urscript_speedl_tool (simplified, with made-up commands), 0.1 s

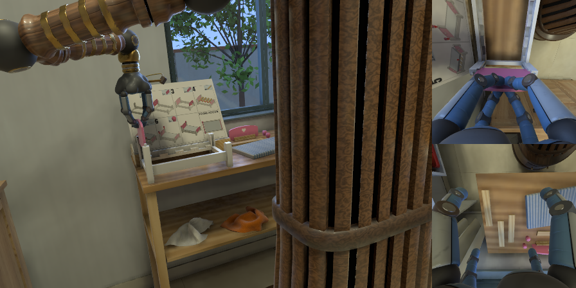R 420 201 1336, 0 100 0, -91 0 42, 195, tips 0 -110 179, 109 0 179, 0 109 179, -109 0 179. L -297 182 1053, 0 100 -1, 93 -1 -37, 8, tips 0 14 178, 12 2 176, -1 -14 177, -14 -2 178. Base. Camera 1144, -2 26 97, 100 8 0

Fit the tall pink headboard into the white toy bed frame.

right: speedl(in_tool([0.000, 0.000, 0.000, 0.00, 0.00, 0.00]), a=5)
right: rq_move(0)
right: set_thumb([0.000, 0.000, 0.000])
right: set_index([0.000, 0.000, 0.000])
right: set_middle([0.000, 0.000, 0.000])
right: set_ring([0.000, 0.000, 0.000])
left: speedl(in_tool([0.000, 0.000, 0.028, 0.00, 0.00, 0.00]), a=5)
left: rq_move(255)
left: set_thumb([0.000, 0.000, 0.000])
left: set_index([0.000, 0.000, 0.000])
left: set_middle([0.000, 0.000, 0.000])
left: set_ring([0.000, 0.000, 0.000])
set_base([0.000, 0.000, 0.00])
